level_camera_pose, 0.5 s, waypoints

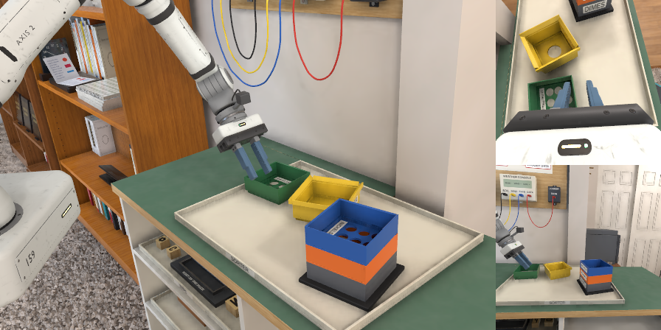R -16 451 964, 38 79 -49, -80 1 -60, 30. Camera 537, -4 41 91, 100 9 0
R496613491538579451420501440030

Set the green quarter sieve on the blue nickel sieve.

R493614499544578455427501431030
